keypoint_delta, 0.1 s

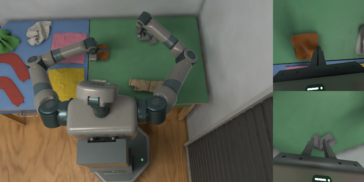R 86 1416 906, 12 98 17, -81 0 58, 40. L -269 1520 790, 0 99 14, 1 14 -99, 2. Base. Camera 2357, 1 94 34, 100 -1 0

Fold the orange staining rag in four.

R500500500 L493487490502496530503494520 B500500500
